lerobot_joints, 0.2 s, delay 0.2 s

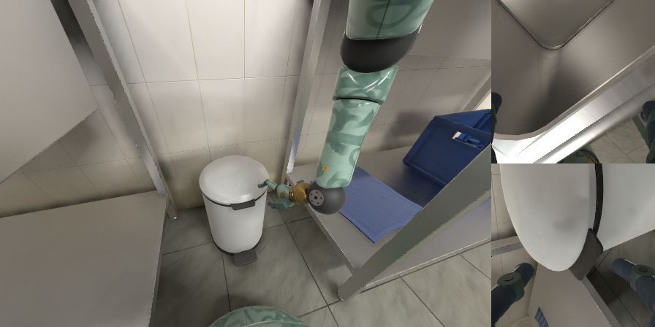R joints 6 70 -83 95 -64 -64 -29, 191 -369 409, 76 -21 -62, -61 12 -79, 48, tips 0 -30 96, 0 29 96. L joints 147 20 -92 96 -50 98 -11, 358 -3 921, 0 0 -100, 0 -100 0, 83, tips 0 50 96, 0 -49 97. Torso joints 109. Camera 88 -76 752, 39 -69 -61, -87 -50 0
{"right_j1.pos": 5.7, "right_j2.pos": 70.2, "right_j3.pos": -83.2, "right_j4.pos": 95.2, "right_j5.pos": -63.9, "right_j6.pos": -64.1, "right_j7.pos": -28.8, "right_grip.pos": 58, "right_thumb_x.pos": 0.0, "right_thumb_y.pos": -30.0, "right_thumb_z.pos": 95.9, "right_index_x.pos": 0.0, "right_index_y.pos": 29.1, "right_index_z.pos": 96.4, "left_j1.pos": 147.3, "left_j2.pos": 19.9, "left_j3.pos": -91.8, "left_j4.pos": 96.3, "left_j5.pos": -49.7, "left_j6.pos": 97.7, "left_j7.pos": -11.4, "left_grip.pos": 100, "left_thumb_x.pos": 0.0, "left_thumb_y.pos": 49.7, "left_thumb_z.pos": 96.4, "left_index_x.pos": 0.0, "left_index_y.pos": -49.3, "left_index_z.pos": 96.7, "t1.pos": 108.8}

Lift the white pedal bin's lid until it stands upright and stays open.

{"right_j1.pos": 6.5, "right_j2.pos": 68.2, "right_j3.pos": -82.7, "right_j4.pos": 93.3, "right_j5.pos": -63.5, "right_j6.pos": -63.0, "right_j7.pos": -29.4, "right_grip.pos": 58, "right_thumb_x.pos": 0.0, "right_thumb_y.pos": -30.0, "right_thumb_z.pos": 95.8, "right_index_x.pos": 0.0, "right_index_y.pos": 29.3, "right_index_z.pos": 96.4, "left_j1.pos": 147.3, "left_j2.pos": 19.9, "left_j3.pos": -91.8, "left_j4.pos": 96.3, "left_j5.pos": -49.7, "left_j6.pos": 97.7, "left_j7.pos": -11.5, "left_grip.pos": 100, "left_thumb_x.pos": 0.0, "left_thumb_y.pos": 49.7, "left_thumb_z.pos": 96.4, "left_index_x.pos": 0.0, "left_index_y.pos": -49.3, "left_index_z.pos": 96.7, "t1.pos": 108.8}
